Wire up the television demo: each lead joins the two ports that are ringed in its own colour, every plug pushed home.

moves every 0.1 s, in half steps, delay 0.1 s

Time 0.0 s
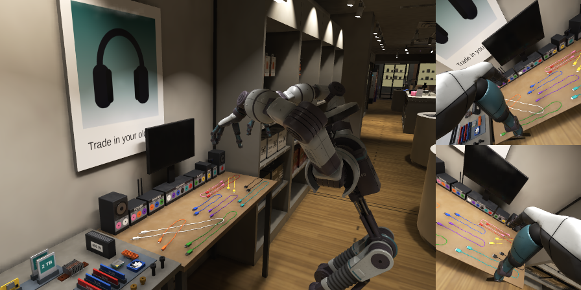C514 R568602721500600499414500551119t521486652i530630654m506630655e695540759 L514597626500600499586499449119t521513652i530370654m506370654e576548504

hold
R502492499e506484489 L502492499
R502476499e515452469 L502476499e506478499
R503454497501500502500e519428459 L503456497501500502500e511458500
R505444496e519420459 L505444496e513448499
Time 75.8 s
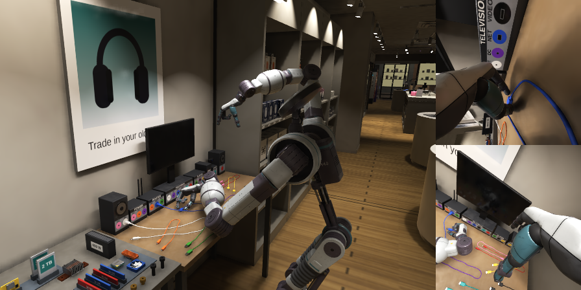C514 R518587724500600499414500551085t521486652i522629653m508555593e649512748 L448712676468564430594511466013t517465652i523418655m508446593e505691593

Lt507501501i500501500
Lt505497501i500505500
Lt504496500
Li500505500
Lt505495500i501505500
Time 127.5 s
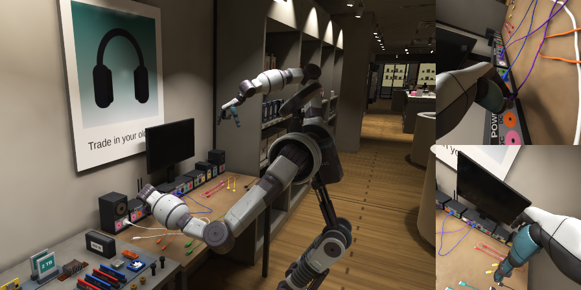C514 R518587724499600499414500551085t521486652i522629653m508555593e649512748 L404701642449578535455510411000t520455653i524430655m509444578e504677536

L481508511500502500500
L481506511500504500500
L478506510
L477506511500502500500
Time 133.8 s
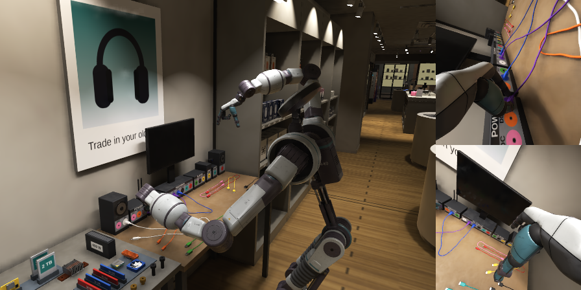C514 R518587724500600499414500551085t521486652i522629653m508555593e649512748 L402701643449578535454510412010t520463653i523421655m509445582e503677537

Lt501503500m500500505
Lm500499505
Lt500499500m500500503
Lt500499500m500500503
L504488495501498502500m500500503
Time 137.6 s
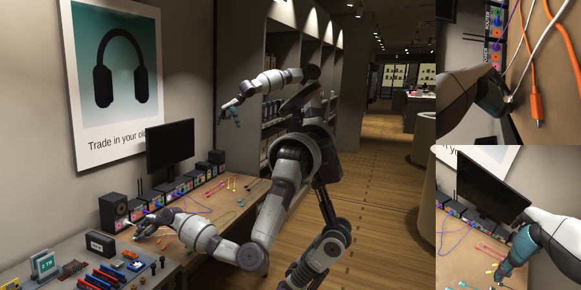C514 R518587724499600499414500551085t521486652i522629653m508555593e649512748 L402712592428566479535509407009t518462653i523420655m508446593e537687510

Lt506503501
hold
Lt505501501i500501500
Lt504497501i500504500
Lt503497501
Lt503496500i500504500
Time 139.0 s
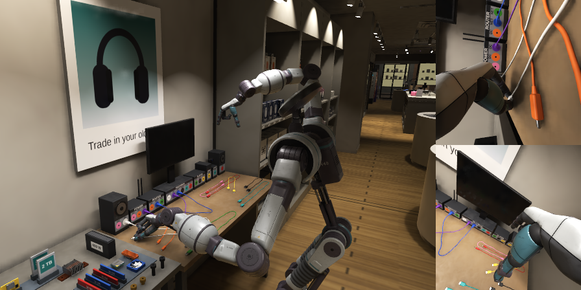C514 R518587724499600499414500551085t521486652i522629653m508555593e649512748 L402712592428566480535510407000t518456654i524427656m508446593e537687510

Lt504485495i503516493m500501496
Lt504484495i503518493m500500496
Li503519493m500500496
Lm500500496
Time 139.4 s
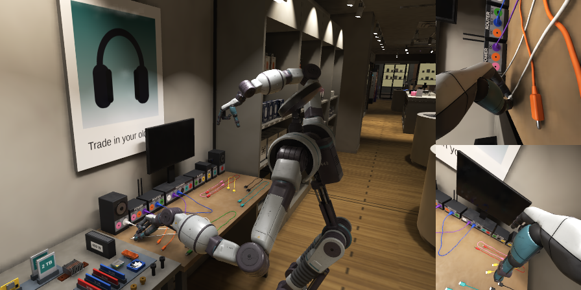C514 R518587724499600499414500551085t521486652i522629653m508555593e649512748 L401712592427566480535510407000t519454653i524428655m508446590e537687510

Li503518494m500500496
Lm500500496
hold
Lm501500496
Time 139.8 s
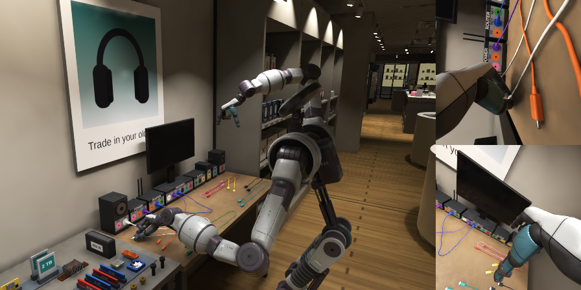C514 R518587724499600499414500551085t521486652i522629653m508555593e649512748 L401712592427566480535510407000t519454653i524428655m508446585e537687510

hold
L500494500m500500496e497498499
L502474503499502498500e493492495
L510448522500508500500t503487496i503516495m500499498e484480489
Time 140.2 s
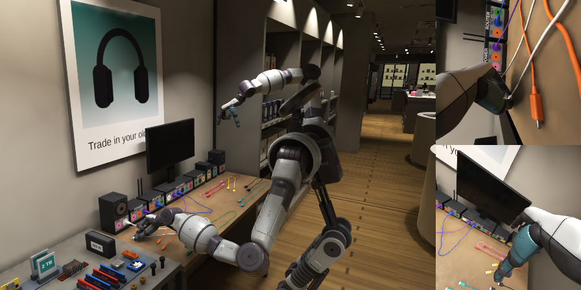C514 R518587724500600499414500551085t521486652i522629653m508555593e649512748 L402711592428566480535510407000t519454653i524428655m509446580e537687510

L525432543500512500500t503492498i502510497e476472486
L539436567500518500500t502494498i501509497m500499499e473472490
L548452586499524498500e472476496
L551466595500528500500t502491498i501510497e472480503
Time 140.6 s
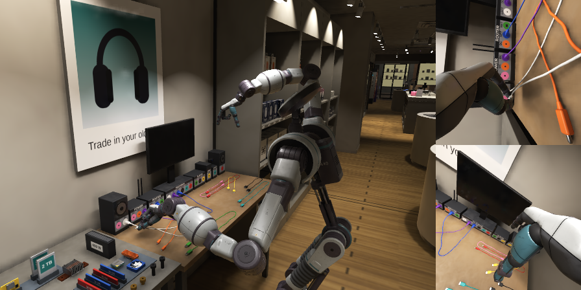C514 R518587724500600499414500551085t521486652i522629653m508555593e649511748 L408698604426566487525510404000t519456653i524429655m509444579e532682508

L553478599502530499500t502488497i502511497e472486507
L555488602502532499500t502487496i502513496e470490513
L556494604500532500500t503486496i503515495e468494521
L554496605500532500500t503484495i503516494e467496526
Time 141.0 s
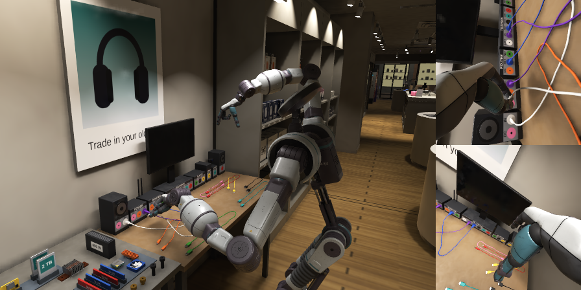C514 R518587724500600499414500551085t521486652i522629653m508555593e649512748 L417694623425566501506510401000t519455653i524429656m509444578e527680510

L554500605502530499500i503517494e467500531
L552502604502530499500e467504538
L550506605502532499500t504484495e466508545
L547508607502532499500e464508553
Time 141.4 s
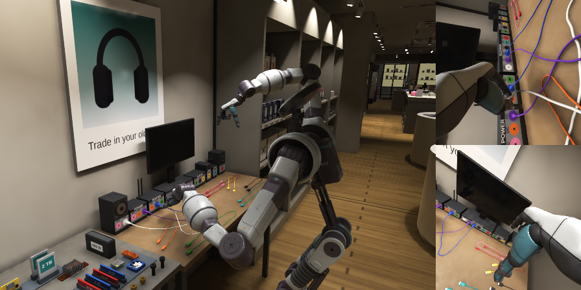C514 R518587724500600499414500551085t521486652i522629653m508555593e649511748 L429694645427566517485509402000t519455653i525429655m509444578e520681517

L543510609500530500500e462510562
L533512608500530500500e462512569
L525520606502528499500
L511524593502522499500
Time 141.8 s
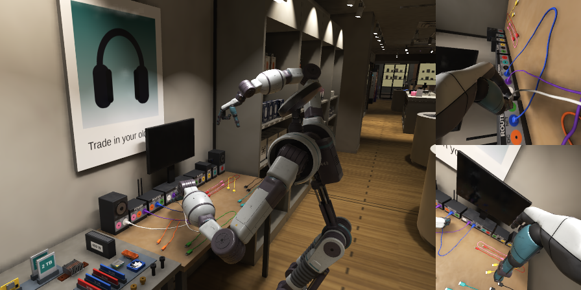C514 R518587724500600500414500551085t521486652i522629653m508555593e649511748 L438696669432566533464509407000t519455653i525429655m509444578e513683530

L495526575500516500500
L485524553500512500500
L481522534
L484514516
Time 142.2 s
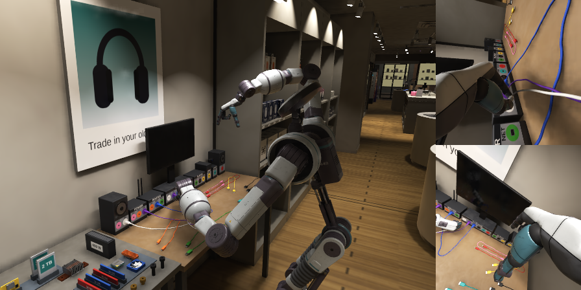C514 R518587724500600499414500551085t521486652i522629653m508555593e649511748 L438701686437566541452509413000t519455653i525429655m509444578e507685543

L492506507t504488497i501511496
Lt504493498i500507497
hold
hold
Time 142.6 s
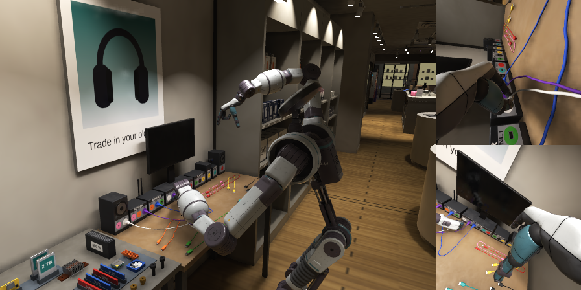C514 R518587724500600499414500551085t521486652i522629653m508555593e649512748 L436703688437566542452510413000t520456653i525429655m509444578e506685546

Lt502492498i501508498
hold
Lt502491498i501509498
L497498499502498499500i501510497
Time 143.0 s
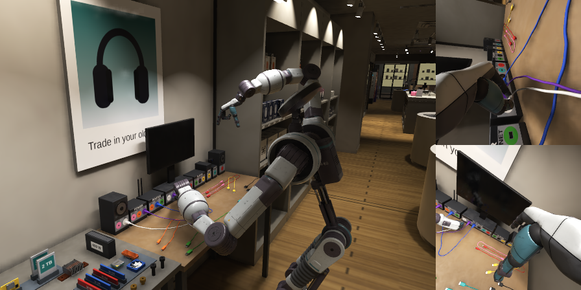C514 R518587724500600499414500551085t521486652i522629653m508555593e649512748 L436703688437566542452510413000t520456653i524428655m509444578e506685546

L496496500501496497500t502490497
L497496502499494498500
L495496503500492500500
L495498503
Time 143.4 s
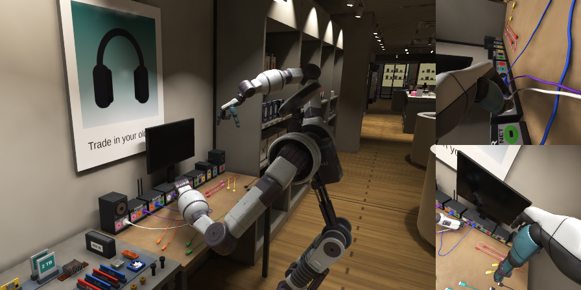C514 R518587724500600499414500551085t521486652i522629653m508555593e649512748 L435702688437566540455510411000t520456653i524429655m509444578e506686547

hold
L498498501
L496500498
L496500500
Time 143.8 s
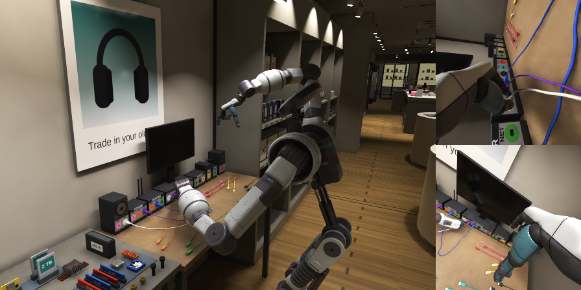C514 R518587724500600499414500551085t521486652i522629653m508555593e649512748 L435702688436566539456511411000t520456653i524429655m509444578e506686548

L498500504
hold
L497500499
L496500500
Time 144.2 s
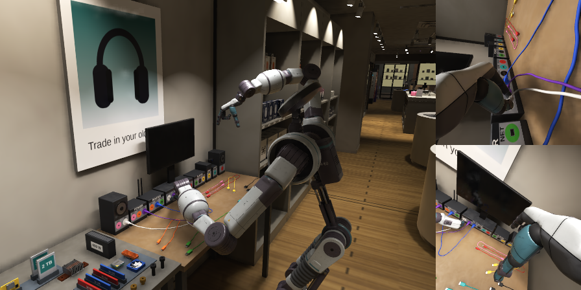C514 R518587724500600499414500551085t521486652i522629653m508555593e649512748 L434702689436566539456511411000t520456653i524429655m509444578e506686548

L498500504
L499500503
L497500499
L496500500
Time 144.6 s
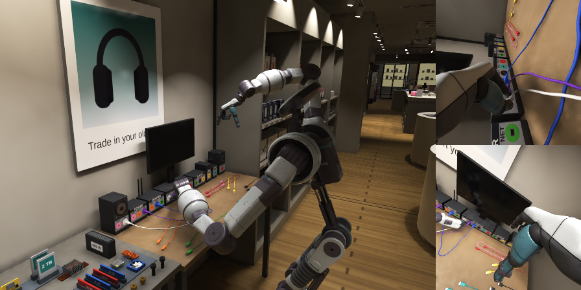C514 R518587724500600499414500551085t521486652i522629653m508555593e649512748 L433702689436566539456511411000t520456653i524429655m509444578e506686549

L496500505
L496500505
L495500503
L493500504t501488496i502511496
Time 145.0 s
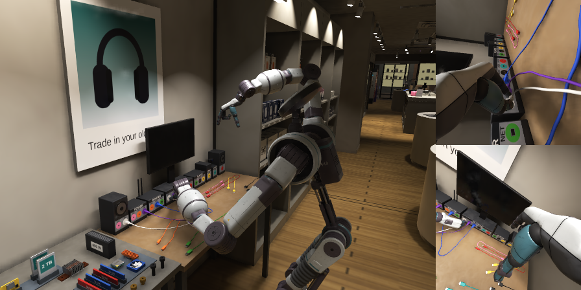C514 R518587724500600499414500551085t521486652i522629653m508555593e649512748 L433702689436566539456511411000t520456653i524429655m509444578e505686549

L493500504t501486496i502513496
L492500502t502484495i503515495
Lt502482494i503517494
L494502501500500500500t502481494i503519493
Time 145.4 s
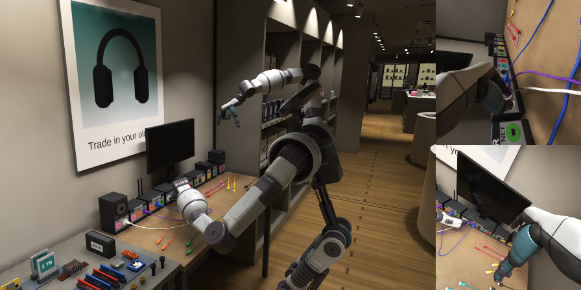C514 R518587724499600499414500551085t521486652i522629653m508555593e649512748 L432702690436566539456511411000t520455653i524429655m509444578e505686550

Lt503480493i503520492
hold
hold
L498500501
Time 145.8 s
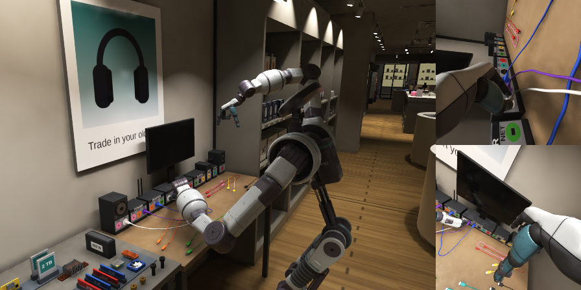C514 R518587724500600499414500551085t521486652i522629653m508555593e649512748 L432702690436566539456511411000t519455653i526430655m509444578e505686550

hold
hold
L498502504
L496502505
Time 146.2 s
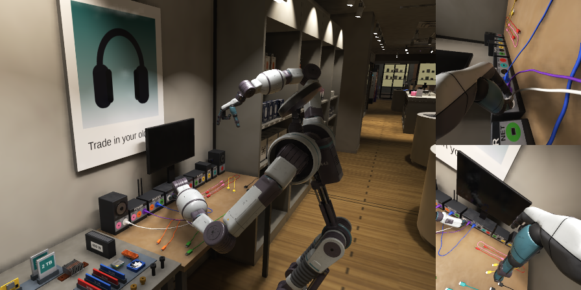C514 R518587724500600499414500551085t521486652i522629653m508555593e649512748 L432702690436566539456511411000t519455653i526430655m509444578e505686550

L493500504
L491502505
L491502505
L500502500
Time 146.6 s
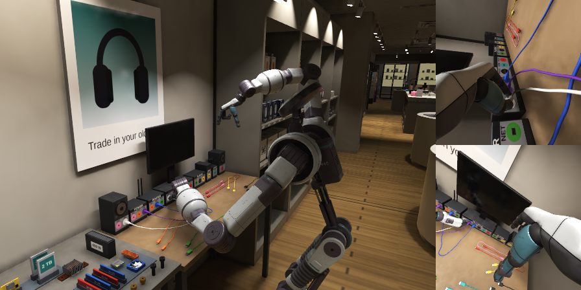C514 R518587724499600499414500551085t521486652i522629653m508555593e649512748 L431702690436566539456511411000t519455653i526430655m509444578e505685551

hold
hold
Lt505481493
hold
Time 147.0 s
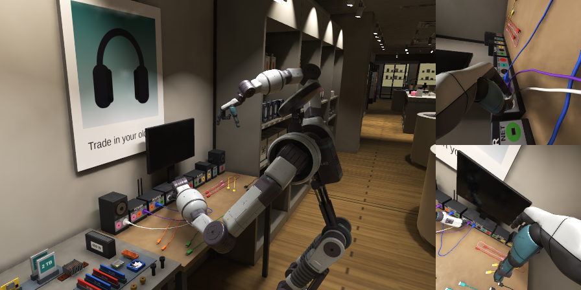C514 R518587724500600499414500551085t521486652i522629653m508555593e649512748 L431702690436566539456511411000t518455653i526430655m509444578e505686550

hold
Lt505486496i501513495
L498502504
L496502505t505482494i501517493
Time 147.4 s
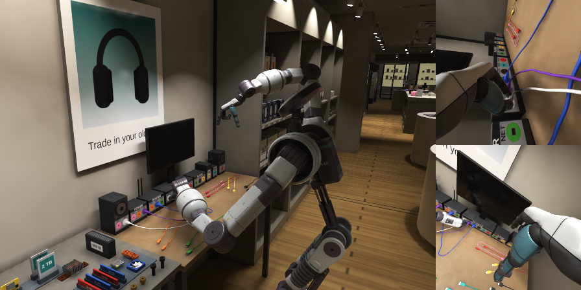C514 R518587724500600499414500551085t521486652i522629653m508555593e649512748 L431702690436566539456511411000t519455653i525430655m509444578e505686550

L491502505501500502500t505478493i503520492
L488502507501502502500t505475491i504523490
L483504507t505472489i505526489
L482506508500504500500t504470488i503529487
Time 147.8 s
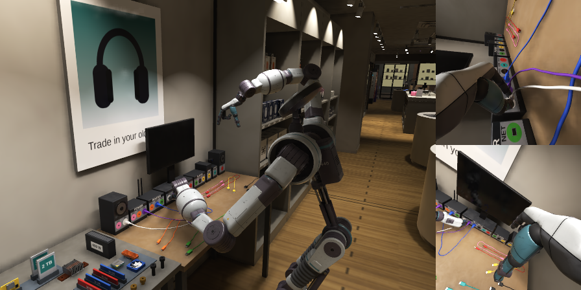C514 R518587723499600499414500551085t521486652i522629653m508555593e649511748 L431702691436566540455511411000t521455653i528430655m509444578e504685551

L483506510
L480504509500504500500t505471488
L478504510
L497504502500500500500
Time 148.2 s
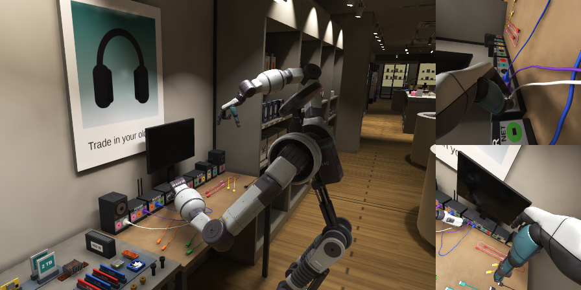C514 R519586723499600500414500551085t521486652i522629653m508555593e649512748 L430702691438566542453511413000t521455653i524430655m509444578e503684552

hold
hold
hold
hold
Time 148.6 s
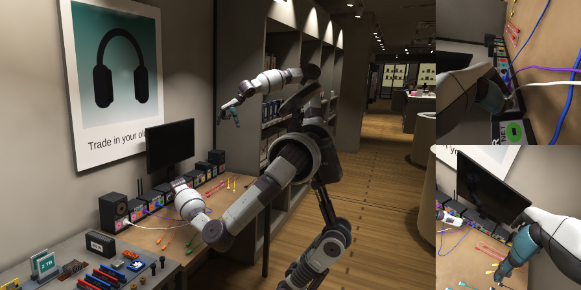C514 R518587724500600499414500551085t521486652i522629653m508555593e649512748 L430702691437566541453511412000t520455653i524430655m509444578e503684551

hold
L495502503
L499502503501498502500
L503502501501494502500
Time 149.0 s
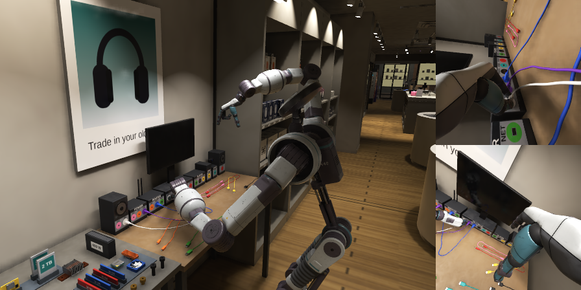C514 R518587724499600499414500551085t521486652i522629653m508555593e649512748 L430702691437566541453511412000t520455653i524430655m509444578e503684551

hold
L503500501
Lt506473490i505526489
Lt507470488i506529486
Lt506474490i505526489
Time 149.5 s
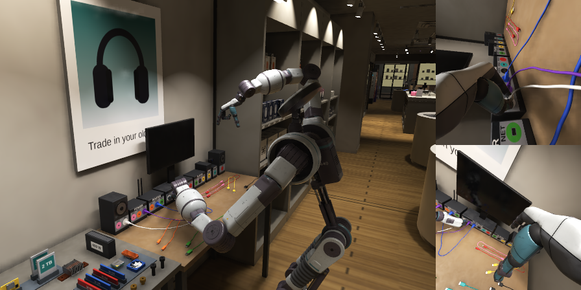C514 R518587724500600499414500551085t521486652i522629653m508555593e649512748 L430702691436565540455511411000t519455653i524430655m509444578e504685551

Lt506472489i505528488
Lt507470488i506529487
hold
hold
Lt507473490i505526489
Lt508470488i506529487
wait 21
Lt509470488
hold
Lt507479493i504520492
Lt502494498i501506498
Lt499500500i500499500
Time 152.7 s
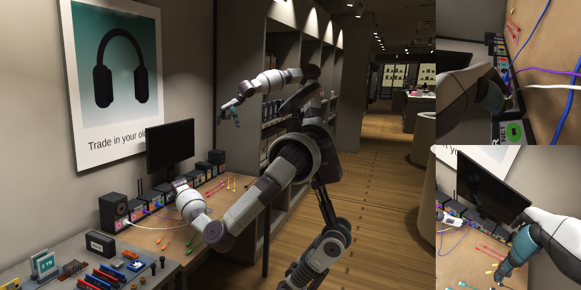C514 R518587724500600499414500551085t521486652i522629653m508555593e649512748 L430702691436565540455511411000t520456653i525430655m509444578e504685551

L502502499t499501500
Li499499500
Lt501500500
Lt501503500i499497500
Lt502507499i499492499m500500502
Lt503512500i499489499m500501509
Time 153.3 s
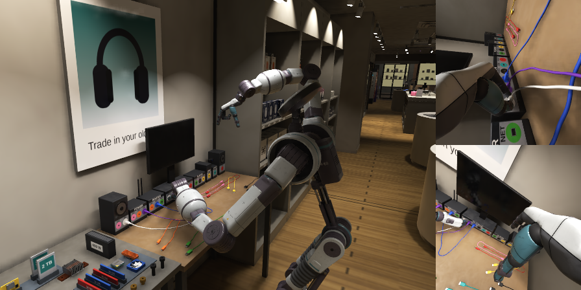C514 R518587724500600499414500551085t521486652i522629653m508555593e649512748 L431702691436565540455511411003t519459653i524426655m509444578e504685551

Lt502508500m500501506
Lm500501510
hold
Lm500500507
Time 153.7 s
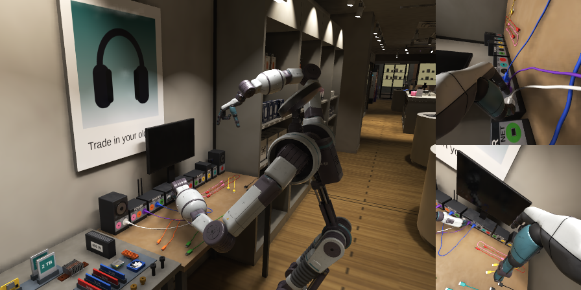C514 R518587724500600499414500551085t521486652i522629653m508555593e649512748 L431702691436565540455511411016t521468653i523416654m509446588e504685551

Li500501500m500500503
L501494497m500500502
L506478487499494498500t500499500
L512462470499486498500
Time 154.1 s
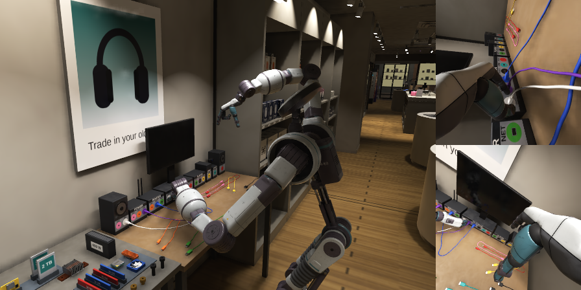C514 R518587724500600499414500551085t521486652i522629653m508555593e649512748 L431701690436565540456511411016t521468653i523417654m509446592e504685550

L514458441499474498500
L511458417498460497500
L508468403500452496500
L503478399500446496500e561542474
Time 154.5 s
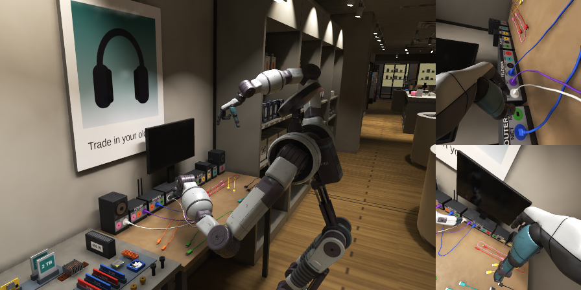C514 R518587724499600499414500551085t521486652i522629653m508555593e649512748 L433692673429568521481511402015t521467653i523417654m509446593e512688541

L499488396499444494500e562546487
L498490397499444494500e558542496
L497494400500444496500
L497498400500444496500
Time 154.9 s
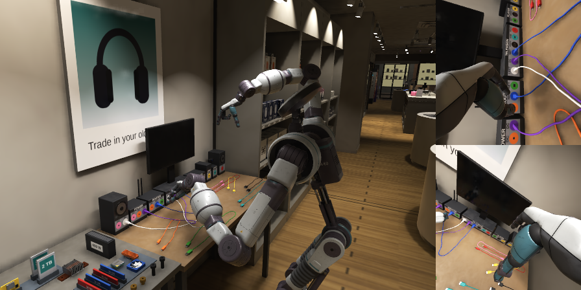C514 R518587724499600499414500551085t521486652i522629653m508555593e649512748 L433689653429570496516511402015t521467653i523417654m509446593e521695539

L495500401500444496500
L492500400500444496500
L492504400500444496500
L492504400500444496500
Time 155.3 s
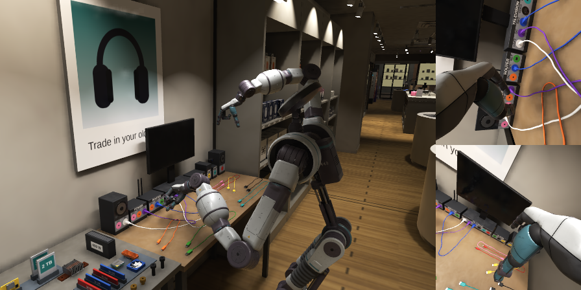C514 R518587724499600499414500551085t521486652i522629653m508555593e649512748 L433689631438573471553511416015t521467653i523417654m509446593e531701539

L492504400501444495500
L492504400501444495500
L492508400501444495500
L491510401501446497500
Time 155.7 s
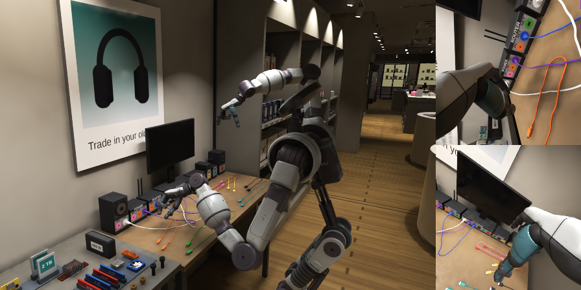C514 R518587724499600499414500551085t521486652i522629653m508555593e649512748 L432690606460576449585510448015t521467653i523417654m509446593e537706544

L492510412501452497500
L494512427501460497500
L495514445501470497500
L496516461499478498500
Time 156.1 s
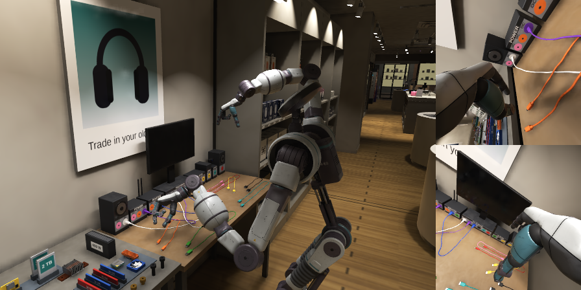C514 R518587724499600499414500551085t521486652i522629653m508555593e649512748 L431692589477578441596510475015t521467653i523417654m509446593e538708546

L497512479
hold
hold
hold
hold
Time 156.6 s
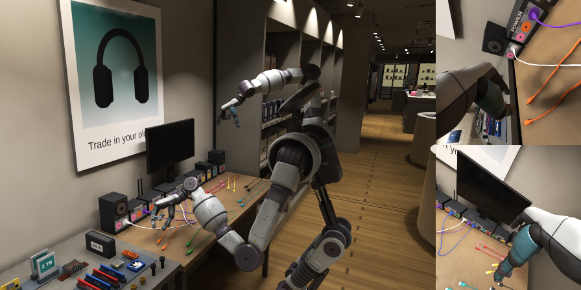C514 R518587724500600499414500551085t521486652i522629653m508555593e649511748 L431693586480577440597509480015t521467653i523417654m509446593e539708546

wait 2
L500514504492498502500t500498500i500502500
L500532507486498504500
L499546510480500505500t501488498i501511498m500500497e511500487
L498548508480500505500t500499500i500501500m500499500e510500485
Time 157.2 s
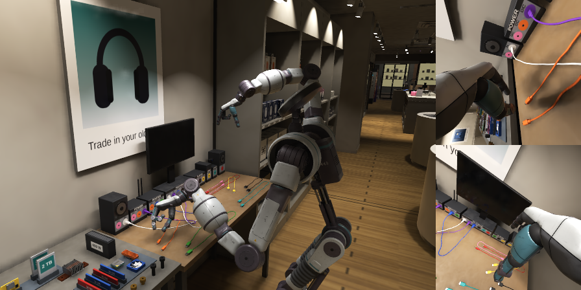C514 R518587724500600499414500551085t521486652i522629653m508555593e649511748 L431697587479572434597510480013t521465653i523419654m509446593e540708545

L499550505486500504500t501495499i501505499
L501548502492500502500t501487496i502512496m500500498
L501538502t500503501i500498501m500500501
L501530502i499494502
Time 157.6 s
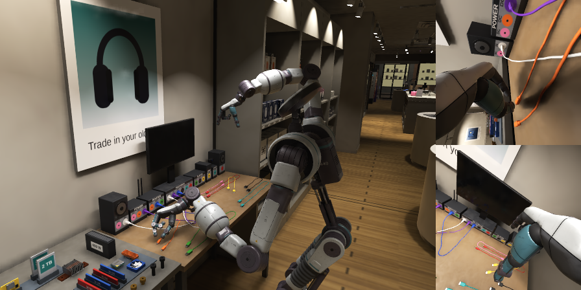C514 R518587724500600499414500551085t521486652i522629653m508555593e649512748 L430706588478565428597510479003t522458652i524426653m509445592e542709544

L500524500
L500520500
hold
hold
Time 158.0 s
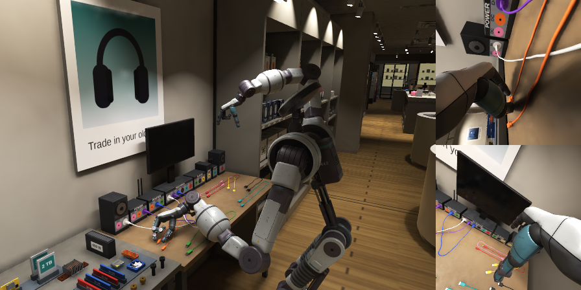C514 R518587724499600499414500551085t521486652i522629653m508555593e649511748 L430711588477565427597510479009t519463653i523420655m509445593e544710544

Lt504503501
hold
Lt505504501
Lt504501501i500501500
Lt503497501i500505500
hold
Lt503496500i500505500
